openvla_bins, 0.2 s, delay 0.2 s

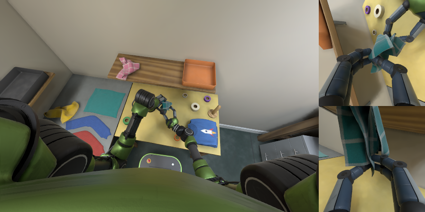R 62 13 890, -25 -91 32, 92 -32 -21, 0, tips 0 -5 141, 12 7 144, -12 6 144. L 21 -33 787, 54 -22 81, -45 74 50, 0, tips 0 6 141, 12 -9 145, -12 -6 144. Base. Camera 957, 0 -46 -89

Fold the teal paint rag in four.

128 128 129 128 128 128 0 128 128 128 128 127 128 128 127 128 128 128 128 128 128 128 0 128 128 128 128 128 128 128 128 128 128 128 128
